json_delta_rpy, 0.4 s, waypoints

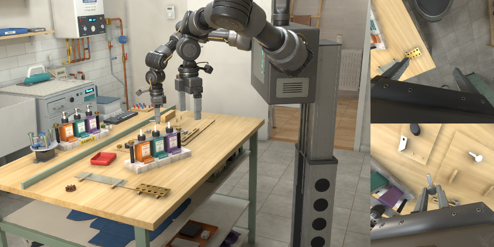R 563 -304 135, 0 0 -100, 17 -98 0, 22. L 420 291 335, 0 0 -100, -39 92 0, 110. Base. Camera 454 1598 709, -1 -95 -30, -100 2 -3

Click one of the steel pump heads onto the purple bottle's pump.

{"right": {"position": {"x": -26.1, "y": 70.4, "z": 45.9}, "rotation": {"roll": -0.3, "pitch": -0.1, "yaw": 51.8}, "grip": 0.00}, "left": {"position": {"x": -0.1, "y": 0.2, "z": 0.0}}}
